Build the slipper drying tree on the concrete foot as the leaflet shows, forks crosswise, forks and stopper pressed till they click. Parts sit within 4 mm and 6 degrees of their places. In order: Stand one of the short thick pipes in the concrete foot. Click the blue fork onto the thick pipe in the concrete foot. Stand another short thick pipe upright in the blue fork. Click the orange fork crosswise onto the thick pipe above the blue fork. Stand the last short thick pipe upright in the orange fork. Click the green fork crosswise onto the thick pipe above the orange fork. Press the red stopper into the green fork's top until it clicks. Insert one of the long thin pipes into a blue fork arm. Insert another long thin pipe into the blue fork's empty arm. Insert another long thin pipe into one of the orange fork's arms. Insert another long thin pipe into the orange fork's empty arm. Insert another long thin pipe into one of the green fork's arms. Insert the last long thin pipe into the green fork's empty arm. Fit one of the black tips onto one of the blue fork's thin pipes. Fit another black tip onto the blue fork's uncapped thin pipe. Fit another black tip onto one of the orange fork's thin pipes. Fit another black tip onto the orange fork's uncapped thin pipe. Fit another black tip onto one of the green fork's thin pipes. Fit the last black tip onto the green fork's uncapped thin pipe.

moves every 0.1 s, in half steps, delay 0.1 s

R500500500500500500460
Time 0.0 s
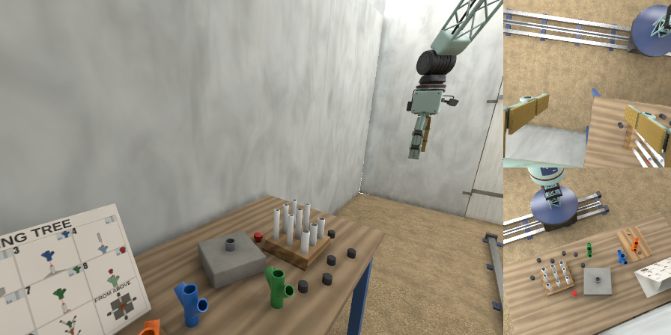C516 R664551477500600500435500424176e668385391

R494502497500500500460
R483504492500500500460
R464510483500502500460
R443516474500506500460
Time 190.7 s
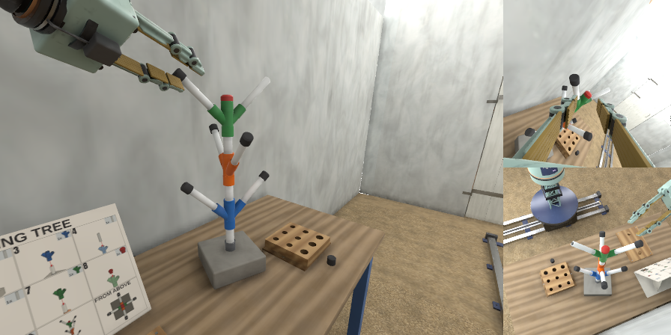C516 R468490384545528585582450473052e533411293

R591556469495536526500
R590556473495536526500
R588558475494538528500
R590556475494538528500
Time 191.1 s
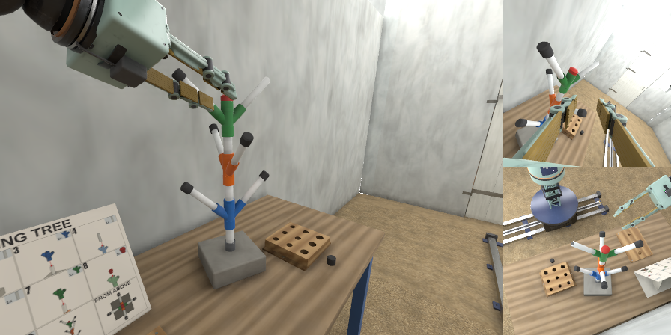C516 R486501377556538574583464456052e537405295

R588558475494536528500
R588560477495536526500
R589562483494536528500
R588564487494534528500
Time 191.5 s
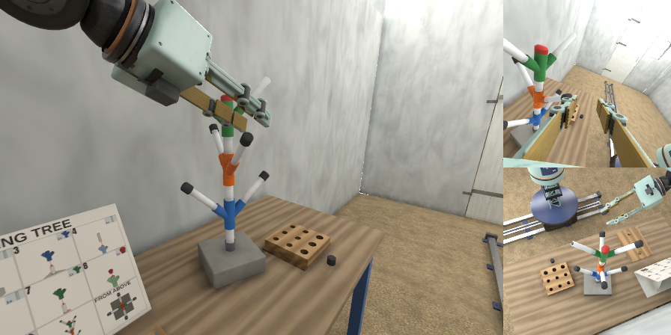C516 R504513372562549561576479439052e543399300

R588562487494534528500
R584566491492534527500
R581570498492534527500
R582570503494534529500
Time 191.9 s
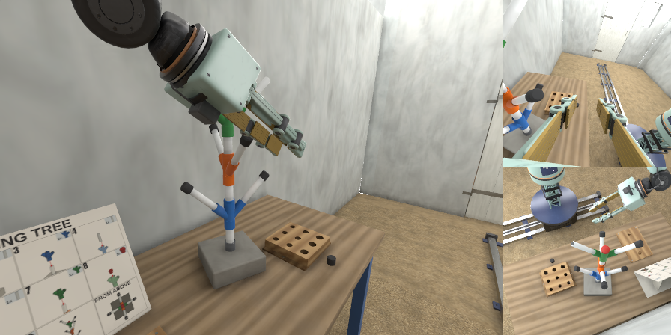C516 R522527370564561547564492424052e550392307

R580572508494534529500
R577572514494534528500
R572574521494532528500
R569576527496530528500
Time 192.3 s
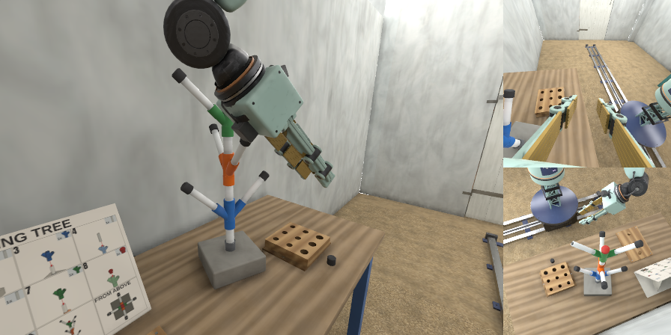C516 R538542373560573532546501411052e557388318

R564576535496530530500
R557576542496530530500
R552576549498530530500
R547576555498530528500
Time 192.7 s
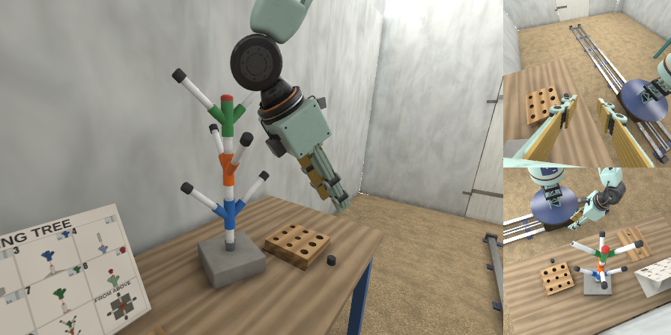C516 R551558380551584519525507403052e565389333

R540576562498530528500
R534576567498530530500
R531574571500528530500
R529574570500528530500
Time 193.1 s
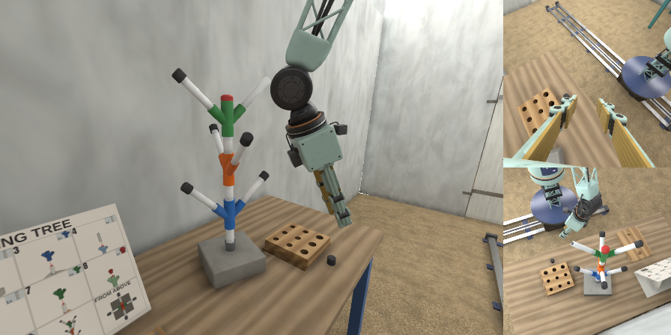C516 R558574393538592509502509400052e573394351

R527576570500528528500
R525576570500528528500
R524580566502528529500
R524582564502530531500
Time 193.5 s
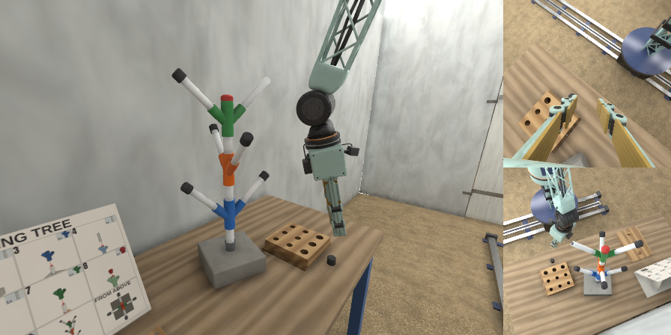C516 R564590407522598502480506402052e582403369

R522586559502528529500
R521588557503524527500
R514586544501518520500
R512576532502512514500
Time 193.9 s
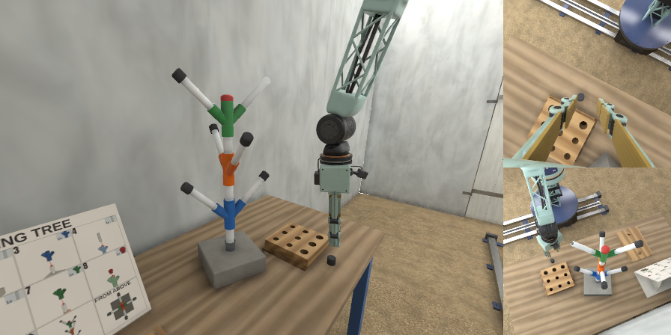C516 R568608419505600499460501408052e591416385

R506560519
R503542508503500504500
R500524502
R500512500
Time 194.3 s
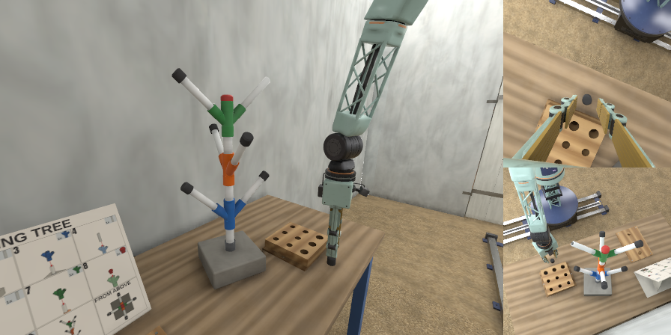C516 R570619423501600499457500410052e591424390

R498506500
hold
hold
hold
